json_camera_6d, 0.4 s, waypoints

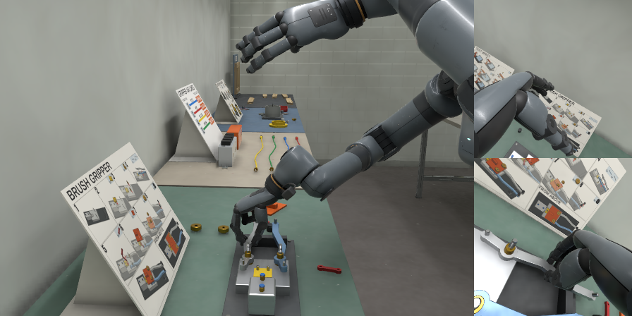R 30 196 1128, -2 96 26, -97 -9 24, 10, tips 17 34 123, 25 61 125, 6 60 124, -14 43 57. L 62 -194 828, -48 37 79, 80 -18 57, 96, tips 17 13 122, 29 -106 123, 6 -107 125, -18 -107 121. Base. Camera 505, 0 -97 -23
{"right": {"position": [0.030, 0.196, 1.128], "rotation": [-0.259, 0.247, -0.934, -0.966, -0.088, 0.244], "gripper": 0.010, "thumb": [0.017, 0.034, 0.123], "index": [0.025, 0.061, 0.125], "middle": [0.006, 0.060, 0.124], "ring": [-0.014, 0.043, 0.057]}, "left": {"position": [0.062, -0.194, 0.828], "rotation": [-0.359, -0.909, 0.210, 0.798, -0.183, 0.574], "gripper": 0.096, "thumb": [0.017, 0.013, 0.122], "index": [0.029, -0.106, 0.123], "middle": [0.006, -0.107, 0.125], "ring": [-0.018, -0.107, 0.121]}, "base": [0.000, 0.000, 0.000]}

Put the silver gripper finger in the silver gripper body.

{"right": {"position": [0.030, 0.196, 1.128], "rotation": [-0.268, 0.247, -0.931, -0.963, -0.091, 0.253], "gripper": 0.018, "thumb": [0.017, 0.029, 0.124], "index": [0.025, 0.065, 0.125], "middle": [0.006, 0.065, 0.125], "ring": [-0.013, 0.043, 0.057]}, "left": {"position": [0.062, -0.194, 0.829], "rotation": [-0.359, -0.909, 0.210, 0.798, -0.183, 0.574], "gripper": 0.096, "thumb": [0.017, 0.013, 0.122], "index": [0.029, -0.106, 0.124], "middle": [0.006, -0.107, 0.125], "ring": [-0.018, -0.107, 0.121]}, "base": [0.000, 0.000, -0.001]}
